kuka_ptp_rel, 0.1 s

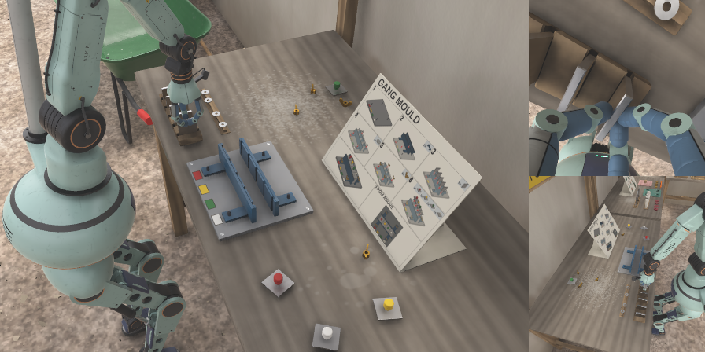R joints -16 6 137 -5 29 117, 286 86 67, -1 0 -100, -13 -99 0, 4, tips 0 -13 146, 6 6 143, -6 6 143. Torso joints 256. Base. Camera -124 -1120 1076, 35 62 -70, 87 -49 0

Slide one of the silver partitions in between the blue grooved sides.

PTP_REL {A1 0.79, A2 -2.99, A3 -1.23, A4 0.64, A5 4.18, A6 -1.48}
GRIP(0.0)
